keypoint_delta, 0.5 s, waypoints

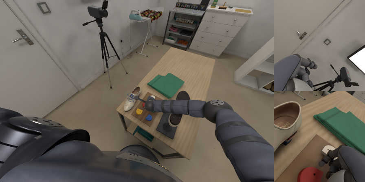R 86 694 386, -16 98 7, 44 1 90, 43, tips 16 7 125, 15 87 125, 6 44 74, -10 40 66, -22 39 60. L -294 -6 470, 22 18 96, 97 -12 -20, 72, tips 15 12 123, 15 -105 124, 6 -44 75, -10 -40 66, -21 -39 59. Camera 728, 0 79 61, 100 0 0

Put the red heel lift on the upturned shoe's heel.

R499512501498501496502500504t501500500i500500500m500500500r500500500l500500500 L500500500500500499500500499t500500500i500500501m500500501r499500500l500501500
